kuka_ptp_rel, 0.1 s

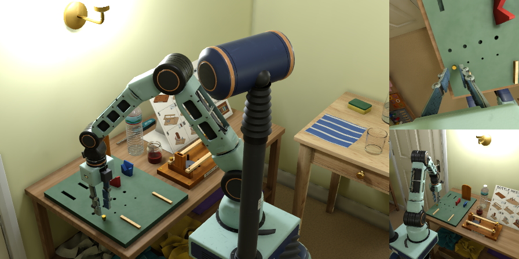R joints -19 29 3 109 -2 42 24, 461 174 863, 0 0 -100, 0 -100 0, 30. Torso joints 309. Base. Camera -569 975 1964, 53 -66 -53, -78 -62 0

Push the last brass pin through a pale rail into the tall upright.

PTP_REL {A1 -0.04, A2 0.43, A3 -0.03, A4 0.11, A5 -0.04, A6 -0.54, A7 0.04}
